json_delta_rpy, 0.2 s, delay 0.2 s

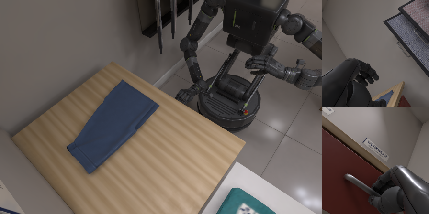R 600 -71 58, 94 -1 -34, 34 1 94, 0, tips 16 41 124, 21 54 125, 4 51 125, -12 57 121, -28 57 110. L 417 186 377, 20 -80 -57, -14 56 -82, 43, tips 15 -18 124, 21 -76 126, 4 -76 125, -13 -76 122, -28 -79 110. Base. Camera 1212 370 1110, -41 -41 -81, -64 77 -6

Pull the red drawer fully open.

{"right": {"position": {"x": -3.5, "y": 0.2, "z": 0.0}}}
